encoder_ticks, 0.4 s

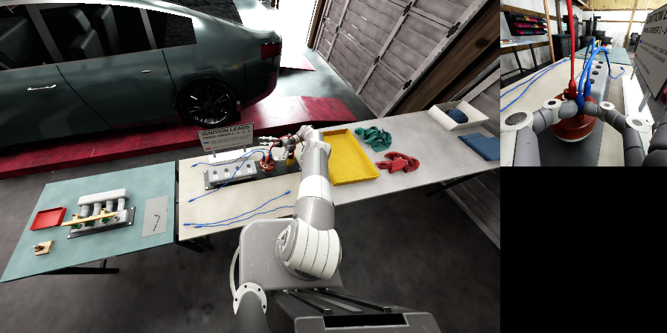R joints 20 96 6 33 -21 151 -115, 604 16 829, -47 86 -21, 88 48 -1, 5, tips 0 -21 158, 30 126 155, 0 7 160, -30 125 156. Torso joints 797. Base. Camera 8 155 1652, 54 -2 -84, -3 -100 0
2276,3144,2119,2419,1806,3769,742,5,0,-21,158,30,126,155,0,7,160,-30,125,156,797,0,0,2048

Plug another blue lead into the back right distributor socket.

2276,3142,2121,2422,1803,3769,739,0,0,-20,157,30,125,156,0,5,158,-30,125,156,797,0,0,2048
